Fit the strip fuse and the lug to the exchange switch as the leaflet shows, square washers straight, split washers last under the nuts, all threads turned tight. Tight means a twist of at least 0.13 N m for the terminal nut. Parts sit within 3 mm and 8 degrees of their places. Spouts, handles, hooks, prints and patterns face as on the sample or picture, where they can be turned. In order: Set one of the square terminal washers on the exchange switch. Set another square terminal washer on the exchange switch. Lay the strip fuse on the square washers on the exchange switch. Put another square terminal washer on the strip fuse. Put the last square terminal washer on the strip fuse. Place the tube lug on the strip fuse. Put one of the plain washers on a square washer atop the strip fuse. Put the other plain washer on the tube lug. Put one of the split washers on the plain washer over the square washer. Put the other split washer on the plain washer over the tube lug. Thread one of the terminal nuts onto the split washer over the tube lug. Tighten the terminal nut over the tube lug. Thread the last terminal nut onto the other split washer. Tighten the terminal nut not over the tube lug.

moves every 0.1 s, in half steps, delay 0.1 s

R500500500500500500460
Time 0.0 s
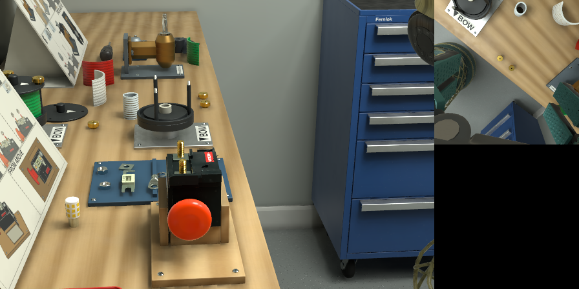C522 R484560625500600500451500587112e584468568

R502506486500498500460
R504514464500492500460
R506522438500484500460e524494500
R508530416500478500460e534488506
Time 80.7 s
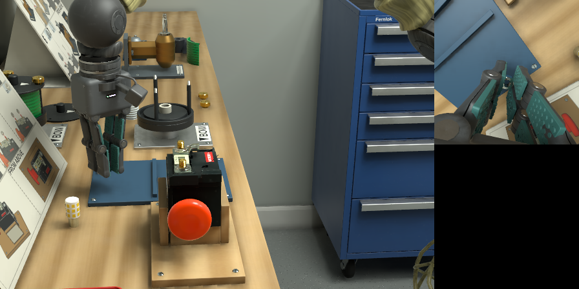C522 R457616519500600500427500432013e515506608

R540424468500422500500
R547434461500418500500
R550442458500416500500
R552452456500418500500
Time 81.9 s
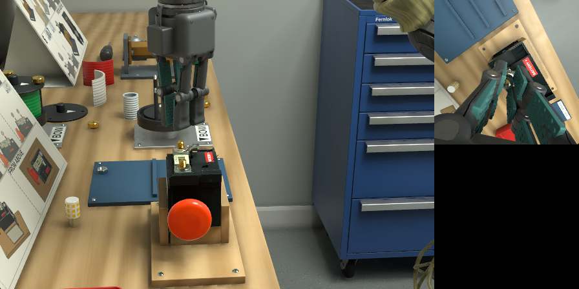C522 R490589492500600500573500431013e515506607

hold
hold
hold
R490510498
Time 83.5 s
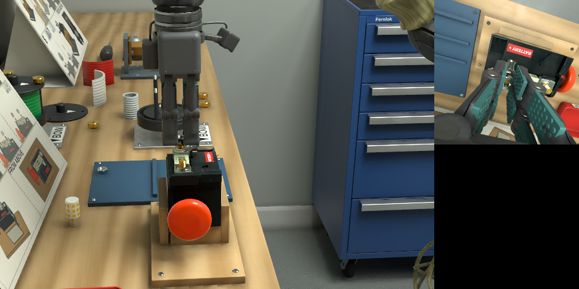C522 R488594490500600499498499400013e520500600

R500502498502614498500e549458462
R500502498500614498500
R500502498500614500500
R500504498502614500500
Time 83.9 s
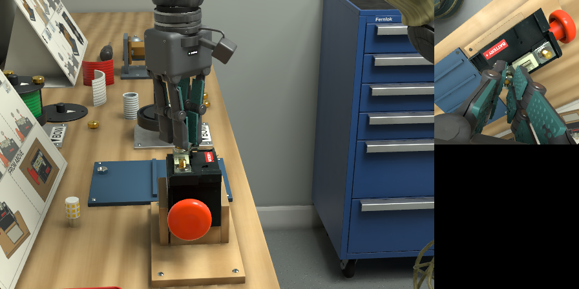C522 R488594490500600499422500437013e531490592

R500504498502614500500
R500504498502614500500
R500504498502612498500
R500504498502612498500e561482439
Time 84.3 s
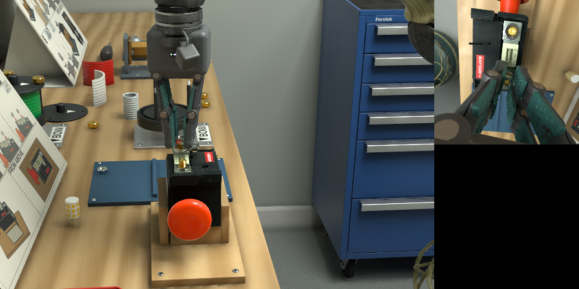C522 R488594490500600499400500508013e546482580

R500504498502614500500
R500504498502614500500
R501504496502612500500
R501504496500612500500
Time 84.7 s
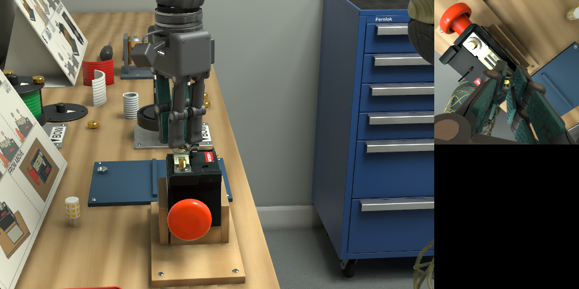C522 R488594490500600500450500587013e560479567

R501504496500604500500
R501504496502592498500e544508447
R500504498500590498500e521506471
R500504498500588500500e506504491
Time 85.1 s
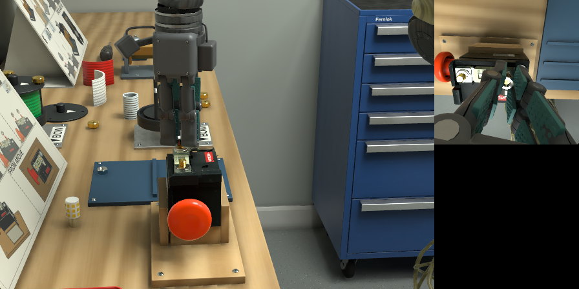C522 R488594490500600500524500597013e572479554

R500504498500586500500e503504494
R501504496500586500500e498502498
R501504496500586500500e496500501
R501504496498588498500e493500503
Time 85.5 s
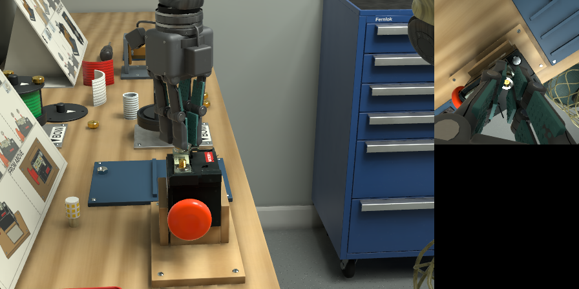C522 R488594490499600500579500561013e573480552

R501504496498586498500e495500503
R501504496500586500500e498500500
R501504496500568500500
R501502496500532500500
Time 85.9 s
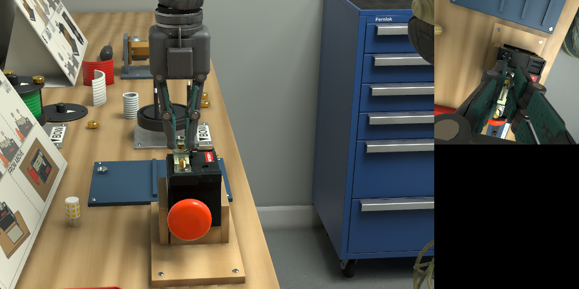C522 R488594490500600500600500501013e573479552

hold
hold
R500502498500498500512
hold
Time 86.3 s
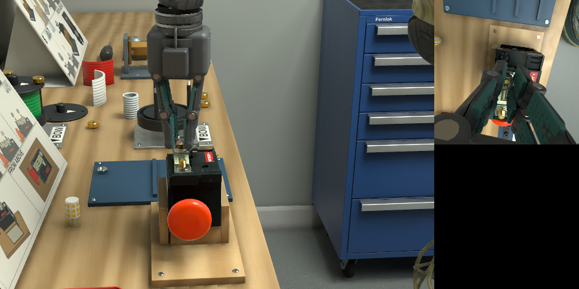C522 R488594490500600500600500493013e575480551

hold
hold
R502500500500492500500
R502498500500452500500e467494537
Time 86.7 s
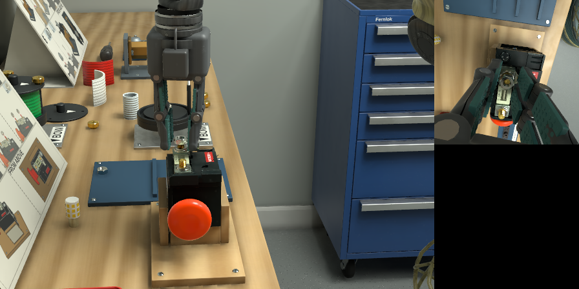C522 R488595490500600500600500493025e575480550

R500494500500408500500
R497494504498388500500
R500498502500386500500
R502500498500386500500e429506569
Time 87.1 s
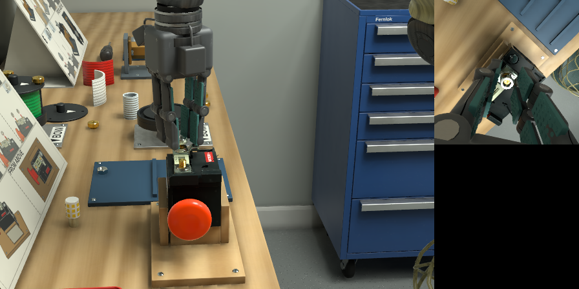C522 R488594490500600500581500559025e565478562

R502500498500386500500
R500500502500384500500
R500498502500388500500e430524563
R500498498500388500500
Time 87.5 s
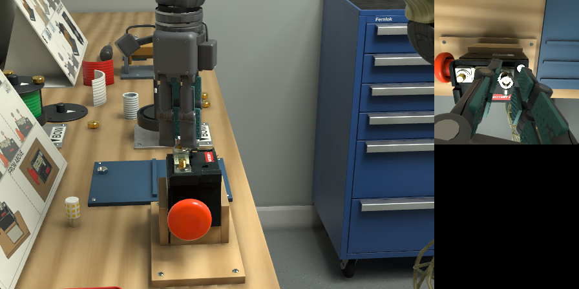C522 R488594490500600500507500600025e551480576

R500500500500386500500
R500502500500386500500e432538553
R502500500500386500500
R500500500500386500500
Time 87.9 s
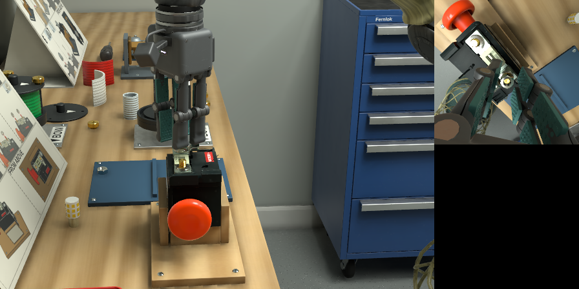C522 R488594490499600500428499570025e536487589

R500500500500386500500
R500500498500386500500e443550539
R500500500500384500500
R500502502500386498500
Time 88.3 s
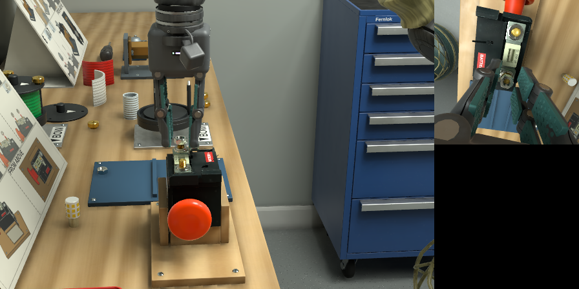C522 R488594489499600500400499490025e524497597

R502500500500386500500e457550527
R502500498498386500500
R500500500500390500500
R500500500500392500500e467542515
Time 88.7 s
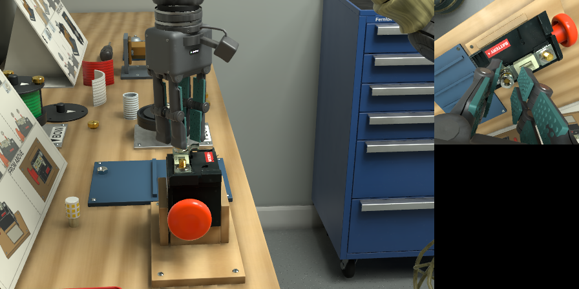C522 R488594490500600500443500418025e514508604

R502500498500392500500
R500502500500390500500e471544513
R500500500500392500500
R500500500500424500500
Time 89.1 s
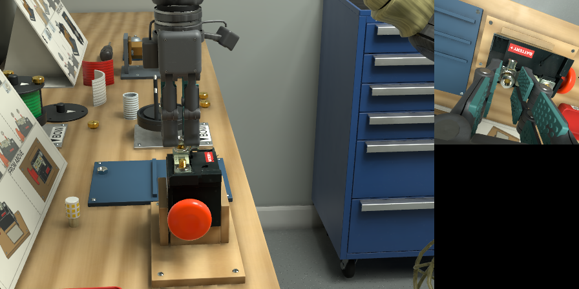C522 R488594490500600500522500402025e507517607

R502500498500470500500
R502500498500494500500
hold
R500500500500500500475
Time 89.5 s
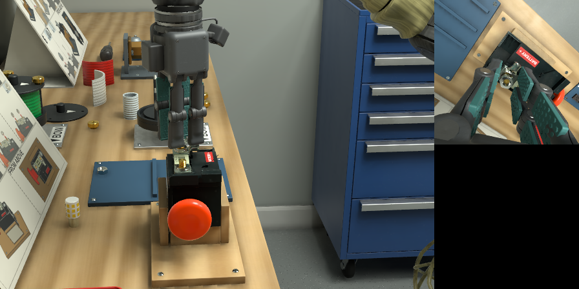C522 R488594489500600500545500411025e506520607

hold
hold
hold
R500498500498502500500
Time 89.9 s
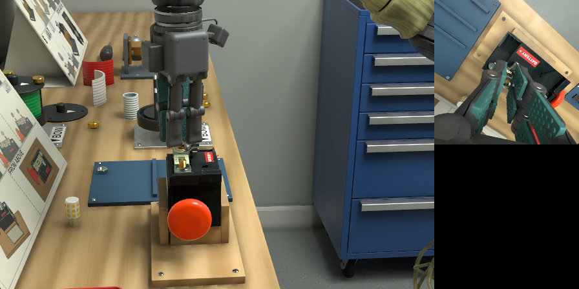C522 R488594489500600500545500411013e506520607

R500498500500534500500e504492501
R500498500500578500500
R500498500500602500500e522464492
R500498500502610500500
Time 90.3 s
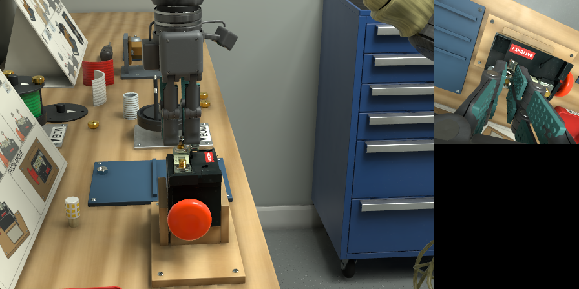C522 R488594489500600500508500400013e507517607

R500498500500610500500e531458485
R500498500500608500500
R500498500502610498500e534456479
R500498500502614498500
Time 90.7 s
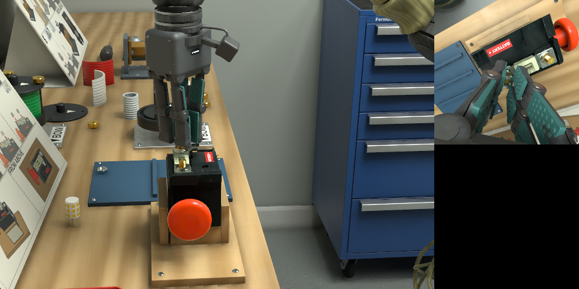C522 R488594489500600499432500427013e513508604

R500498500502614500500e543452475
R500498500502614500500
R500498500502614500500
R500500500502614500500e551454462
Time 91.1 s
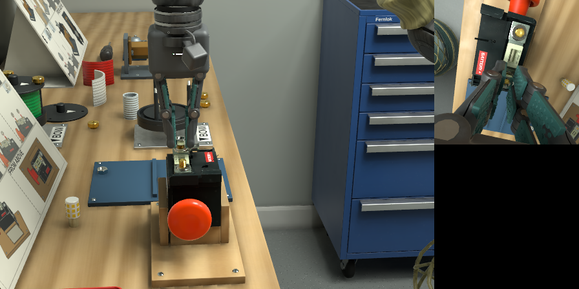C522 R488594490500600499400500505013e522498599

R500500500502616500500
R500500500502616498500
R500500500502614498500e559462451
R500500500502614500500
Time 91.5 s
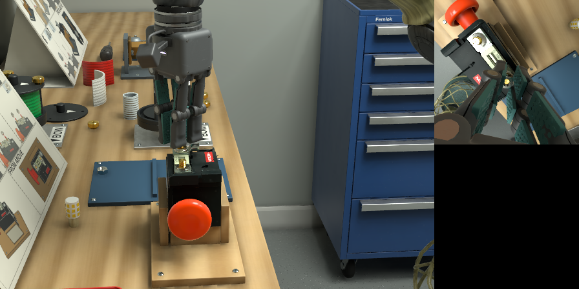C522 R488594490500600499440501580013e534488590

R500500500502614500500e564468446
R500500498502614500500
R500500498502614500500
R500500498502614500500e568482434
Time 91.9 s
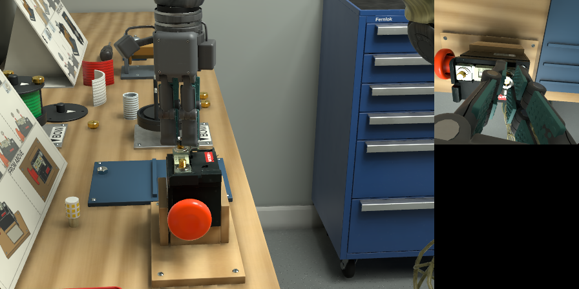C522 R488594490500600499523501597013e548481578

R500500498502614500500
R500500500502614498500
R500500500502614498500
R500500500502614500500e565504428
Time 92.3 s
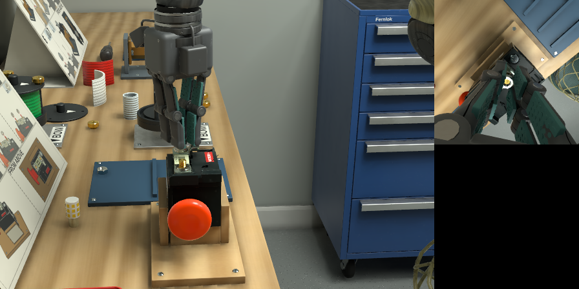C522 R488594490501600500589500546013e563478564

R500500498502592500500
R500500498502546500500
hold
hold
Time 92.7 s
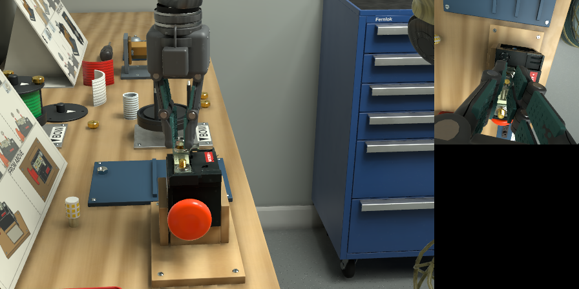C522 R488594490500600500600500494013e573479553

R500500500500500500512
hold
hold
hold
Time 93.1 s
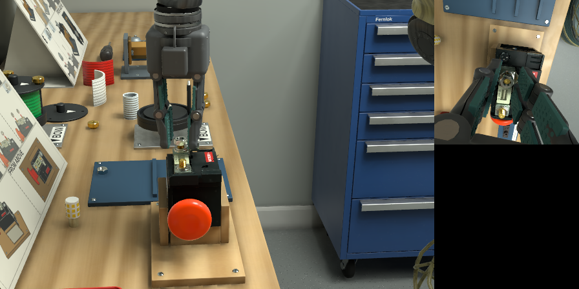C522 R488594490500600500600500493025e573479552

R502500500500494500500
R502500500500456500500
R500498500500410500500
R498498502500390500500e435496570
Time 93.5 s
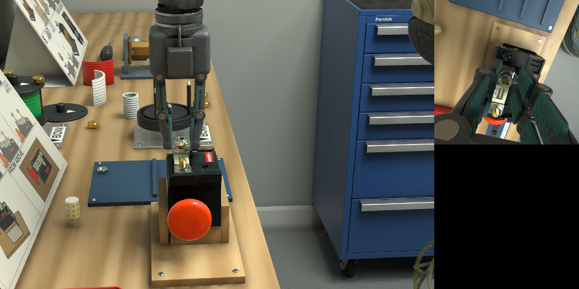C522 R488594490500600500599500517025e571479555

R500498502500386502500
R502498500500386502500
R502498498500386500500e427514569
R500500498500386498500
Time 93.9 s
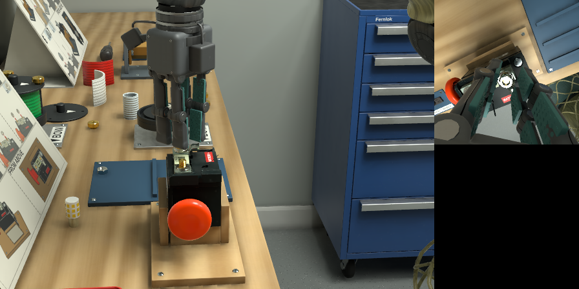C522 R488594490499600500560500580025e558479569

R498500502498386500500
R500500500498386500500
R502498498500386500500e432534555
R500502500500388500500
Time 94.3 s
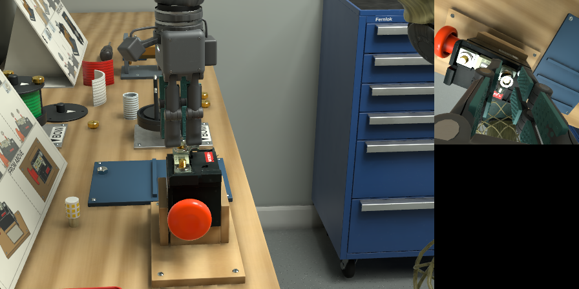C522 R488594490500600500466500594025e543484583

R500502500500386500500
R500500500500386500500e442544545
R502498498500384500500
R500500500500386500500e447548540
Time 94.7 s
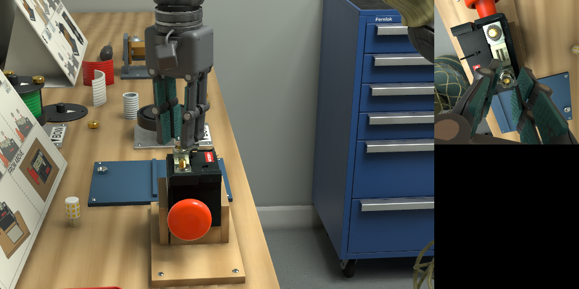C522 R488594490500600500411500545025e529492594

R500500500498386500500
R500500500498388500500
R500500500500392500500e459544526
R502502500500390500500
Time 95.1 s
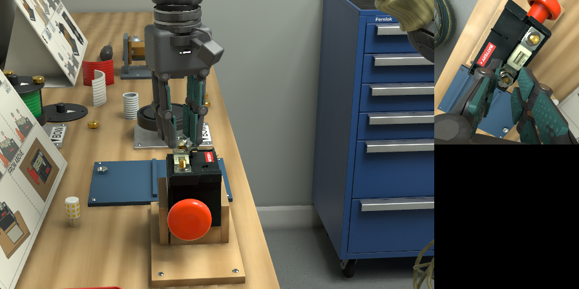C522 R488594490500600500412500452025e518502601

R500502500500390500500
R500500500500392500500e467544517
R502498498498392502500
R500500500498392500500e471544513
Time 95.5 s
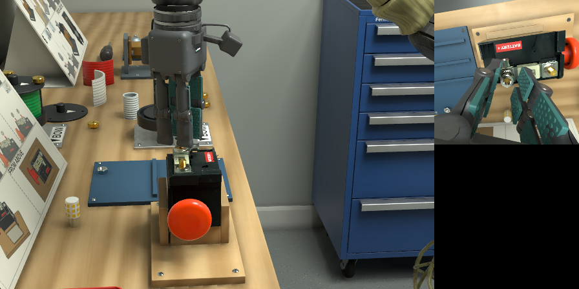C522 R488594490500600500476500403025e510512605

R500500500500390500500
R500502498500416500500
R502500498500460500500
R502498500
